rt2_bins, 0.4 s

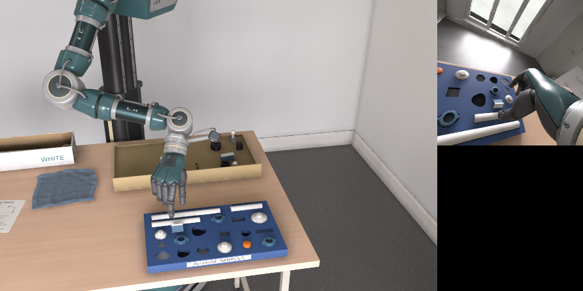R 428 -395 836, 15 -15 -98, 25 -95 19, 43, tips 15 4 125, 15 81 125, 6 44 75, -10 41 66, -21 39 59. Base. Camera 1059 -1209 1600, -46 74 -49, 85 52 0

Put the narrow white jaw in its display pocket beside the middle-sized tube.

0 126 129 126 127 84 50 183 128 139 128 128 125 128 128 128 128 128 128 128 128 128 128 128 128 128
